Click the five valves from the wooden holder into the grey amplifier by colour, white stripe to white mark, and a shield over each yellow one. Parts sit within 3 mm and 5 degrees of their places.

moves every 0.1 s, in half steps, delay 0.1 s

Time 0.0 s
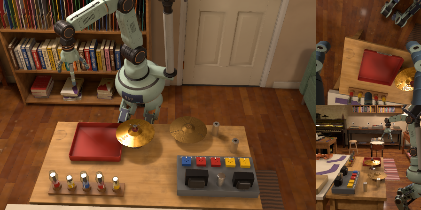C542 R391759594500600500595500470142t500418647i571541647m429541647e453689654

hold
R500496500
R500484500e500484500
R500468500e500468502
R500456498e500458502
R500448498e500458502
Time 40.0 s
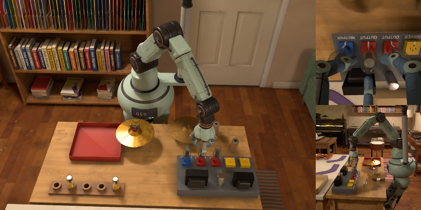C542 R551793500501600500584499446050t500467646i529516646m472516646e509682559

R443420489500522500500
R412444484500538500500
R390480480502550502500
R378504477502558502500
R380516478500562502500
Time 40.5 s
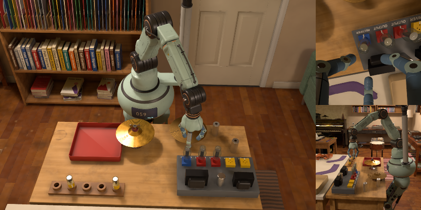C542 R533777496501600499567499426052t500466647i529517646m471517647e498674565

R380522478500564502500
R378522477502564502500
R380522478500564502500
R380522478500564502500
R382522480500562502500
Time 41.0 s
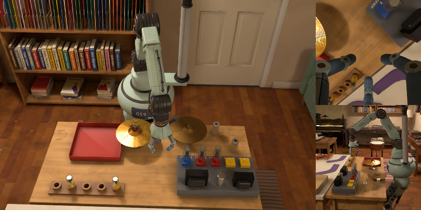C542 R496783489501600499508499400052t500466647i529517646m471517647e485675562

R378522477500564502500
R378520477500564502500
R382520478500562502500
R382522478500562502500
R380522478500562502500
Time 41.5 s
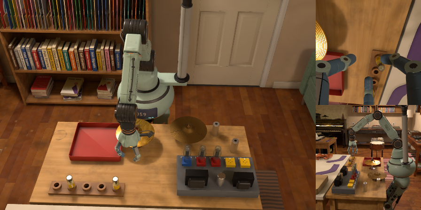C542 R463789483500600500450500414052t500466647i529517646m471517647e472680555

R380522478500562500500
R380520478500564500500
R380522478500564502500
R382522480500560502500
R380522478500558502500
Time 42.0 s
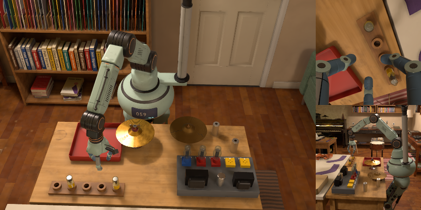C542 R430795477501600500410501457052t500466647i529517646m471517647e456692547

R384524478500552502500
R390528480500540502500
R406530482500524502500
R435532488500512502500
R467530494
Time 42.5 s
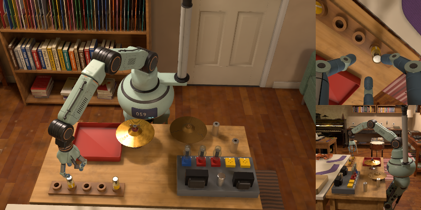C542 R403801472501600501400501492052t500466647i529517646m471517647e443706542

R488518498
hold
hold
hold
R502516500t500507500i494496500m506496500
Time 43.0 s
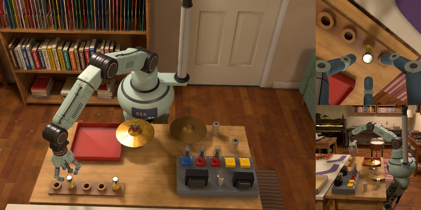C542 R399805471500600500400500494052t500466647i529517646m471517647e440711540

R502532500t500512500i490494500m511493500
R502542500t500512500i490494500m511493500
R502540500t500512500i490494500m510494500
R502532500t500505498i495497498m506497497
R500520500t500514494i483490491m518490490
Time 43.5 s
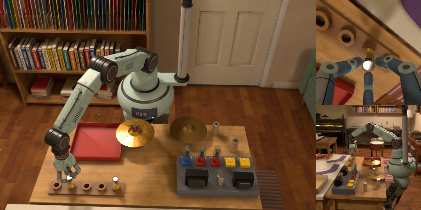C542 R399814471500600500400500494024t500481647i518511647m483510647e440715539

Rt500523487i471483480m530483479
R500506500t500528482i466480472m535480471
Ri466480473m535480472
Rt500527483
hold
R500502500
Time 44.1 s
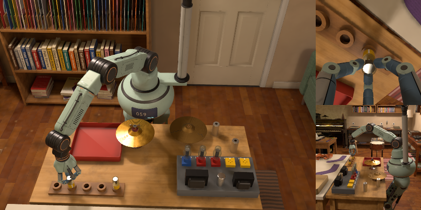C542 R399815472500600500400500494020t500484645i516510645m484509645e439715538

R500482500
R506460501500498498500
R531436510500494500500
R563430520500488500500
R594446530500478500500
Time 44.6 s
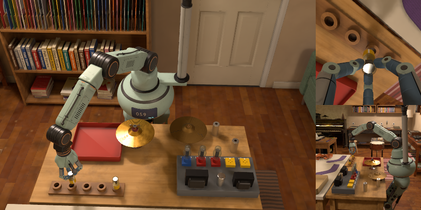C542 R404805473500600500400500490020t500484645i516510645m484509645e442709541

R613476537500468500500
R621488541500458498500
R623488541502452498500
R621490539502450498500
R623490539500448498500
